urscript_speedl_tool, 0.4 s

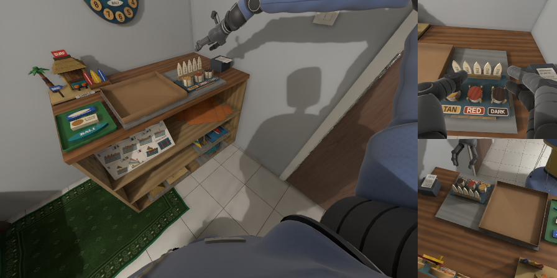R -24 234 905, -55 57 61, 75 0 67, 72, tips 0 -48 176, 15 47 178, -15 47 178. Base. Camera 455, 0 74 67, 100 0 0

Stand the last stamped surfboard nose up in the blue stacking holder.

speedl(in_tool([0.007, -0.014, -0.037, 0.00, -0.14, 0.00]), a=5)
rq_move(135)
set_thumb([0.000, 0.000, 0.000])
set_index([0.000, 0.000, 0.000])
set_middle([0.000, 0.000, 0.000])
set_base([0.000, 0.000, 0.000])
